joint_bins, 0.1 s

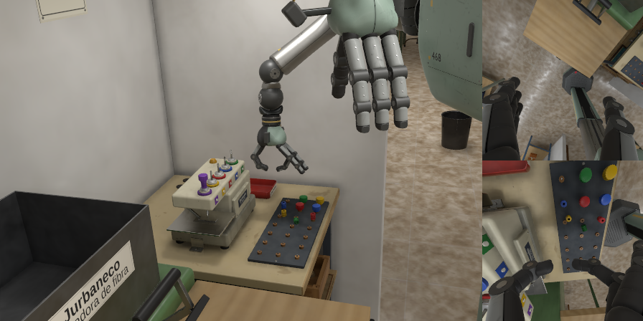R joints 73 83 -107 90 -51 7 -54, 393 -538 171, 6 16 -99, -87 48 2, 26, tips 0 -23 129, 23 102 129, 0 21 131, -23 102 130. L joints -17 140 38 112 -78 47 -128, 443 300 624, 0 0 -100, 0 -100 0, 126, tips 0 76 145, 23 -74 147, 0 -74 147, -23 -74 147. Torso joints 923. Base. Camera 679 895 803, -12 -92 -37, -99 16 -7

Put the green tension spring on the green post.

117 128 124 131 146 129 130 51 128 128 128 128 128 128 128 128 128 128 128 128 128 128 128 128 128 128 128 255 128 128 128 128 128 128 128 128 128 128 128 128 128 128 128 128
